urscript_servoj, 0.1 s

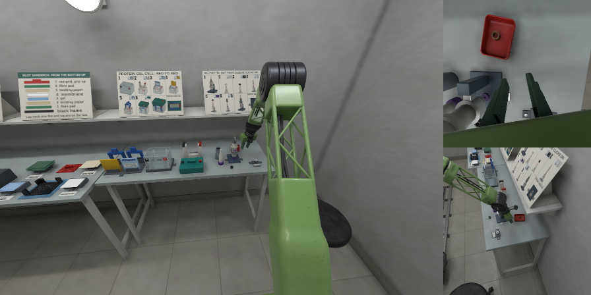R joints 8 40 93 15 31 -35, 971 -90 865, 29 10 -95, 26 -96 -2, 33. Torso joints 503. Base. Camera 29 185 1447, 85 -9 -52, -11 -99 0
servoj([0.1347, 0.7060, 1.6234, 0.2632, 0.5478, -0.6034])
rq_move(173)
set_torso([0.503])
set_base([0.000, 0.000, 0.0000])

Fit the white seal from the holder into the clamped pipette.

servoj([0.1399, 0.6919, 1.6480, 0.1183, 0.6072, -0.3524])
set_base([0.000, 0.000, 0.0003])
